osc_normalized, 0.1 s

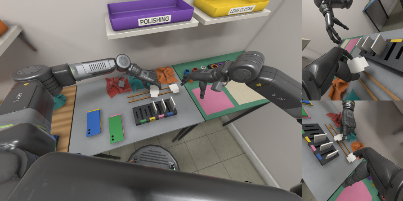R 436 -146 153, 0 0 -100, 65 76 0, 96, tips 15 -12 123, 21 106 124, 4 106 125, -13 107 122, -28 104 102. L 473 47 86, 10 -32 -94, 14 94 -31, 34, tips 15 -13 124, 15 -80 125, 6 -45 62, -10 -43 55, -22 -42 51. Base. Head 8 54. Camera 98 10 555, 52 8 -85, 14 -99 -1

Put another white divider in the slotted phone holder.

[0.000, 0.000, 0.000, 0.000, 0.000, 0.000, -1.00, 0.000, 0.000, 0.000, 0.000, 0.000, 0.000, 0.000, 0.000, 0.000, 0.000, 0.000, 0.000, 0.000, 0.000, 0.000, -0.029, 0.029, 0.014, -0.033, -0.081, -0.060, 0.60, 0.000, 0.000, 0.000, 0.000, 0.000, 0.000, 0.000, 0.000, 0.000, 0.000, 0.000, 0.000, 0.000, 0.000, 0.000, 0.000, 0.000, 0.000, 0.000, 0.000]
